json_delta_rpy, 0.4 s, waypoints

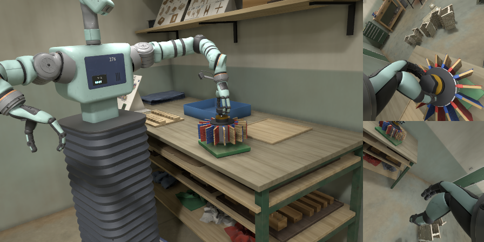R 439 -420 1069, 0 1 -100, 71 70 0, 52, tips 13 7 105, 17 72 105, 4 72 105. L 441 313 1000, -22 14 -97, -82 50 26, 52, tips 13 -7 105, 18 -71 105, 3 -72 105. Base. Camera 1140 -656 1286, -67 69 -27, 73 68 -8

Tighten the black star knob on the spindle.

{"right": {"position": {"x": 0.0, "y": -0.1, "z": 0.0}, "thumb": {"thumb_x": 0.1, "thumb_y": -0.3, "thumb_z": 0.0}, "index": {"index_x": -0.1, "index_y": 0.3, "index_z": 0.0}}, "left": {"position": {"x": 1.1, "y": 1.2, "z": -0.6}, "rotation": {"roll": -0.2, "pitch": -0.1, "yaw": 39.9}, "thumb": {"thumb_x": -0.2, "thumb_y": 0.7, "thumb_z": 0.0}, "index": {"index_x": 0.0, "index_y": -0.6, "index_z": 0.0}, "middle": {"middle_x": -0.5, "middle_y": 0.1, "middle_z": 0.5}}, "base": {"forward": -0.1, "left": 0.0, "turn_left": 0.0}}
